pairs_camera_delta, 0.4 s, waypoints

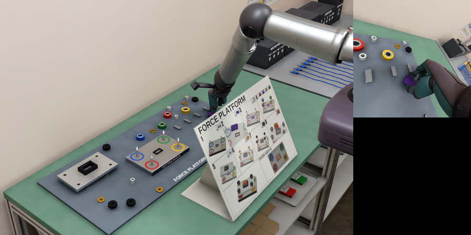R 142 -19 1780, -1 85 53, -8 -53 85, 9, tips 15 30 124, 15 64 125, 6 44 70, -10 40 62, -21 40 56. Base. Camera 951, 1 -85 -53

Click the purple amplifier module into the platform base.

position x=+0 y=-10 z=-6 rotation rx=+0.3 ry=+0.6 rz=+0.1 grip=-9 thumb thumb_x=+4 thumb_y=+35 thumb_z=-16 index index_x=+7 index_y=-34 index_z=-17 middle middle_x=+0 middle_y=+0 middle_z=-4 ring ring_x=+0 ring_y=+0 ring_z=-4 little little_x=+0 little_y=+0 little_z=-2 | base forward=+0 left=+0 turn_left=+0.0
